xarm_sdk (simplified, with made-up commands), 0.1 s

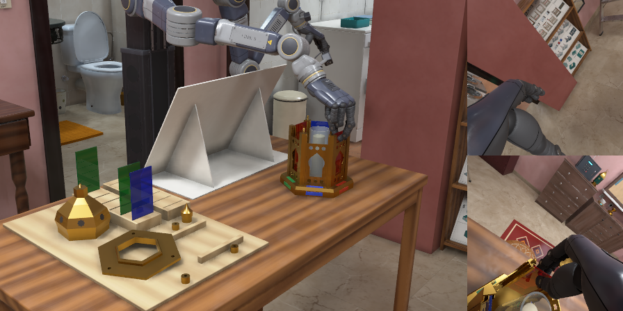R 782 -242 146, 11 0 -99, 99 -7 11, 1, tips 15 38 124, 23 53 126, 7 54 126, -10 43 56, -22 42 50. L 243 549 171, 0 0 -100, -50 -86 0, 96, tips 15 12 123, 21 -106 124, 4 -106 125, -13 -107 122, -28 -104 102. Base. Camera 1395 -1450 553, -58 75 -33, 79 61 1
right.set_servo_cartesian([781.5, -241.5, 146.3, 173.7, -0.3, 85.8])
right.set_gripper_position(6)
right.move_thumb(14.9, 37.7, 124.4)
right.move_index(23.4, 53.2, 126.0)
right.move_middle(6.8, 53.5, 125.8)
right.move_ring(-10.2, 43.0, 56.1)
right.move_little(-22.0, 42.0, 50.5)
left.set_servo_cartesian([243.3, 549.0, 171.0, 179.9, 0.1, -30.2])
left.set_gripper_position(850)
left.move_thumb(15.1, 12.0, 123.1)
left.move_index(21.1, -105.7, 124.2)
left.move_middle(4.0, -106.2, 125.3)
left.move_ring(-12.5, -106.9, 121.5)
left.move_little(-28.1, -104.4, 102.2)
base.move(0.0, 0.0, 0.0)

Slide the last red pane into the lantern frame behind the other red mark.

right.set_servo_cartesian([781.4, -241.2, 146.2, 173.8, -0.2, 85.8])
right.set_gripper_position(54)
right.move_thumb(14.8, 34.7, 124.4)
right.move_index(23.4, 57.2, 126.0)
right.move_middle(6.8, 57.5, 125.8)
right.move_ring(-10.5, 42.4, 56.0)
right.move_little(-21.4, 41.2, 50.8)
left.set_servo_cartesian([243.2, 549.1, 170.9, 179.9, 0.1, -30.2])
base.move(0.0, 0.1, 0.0)
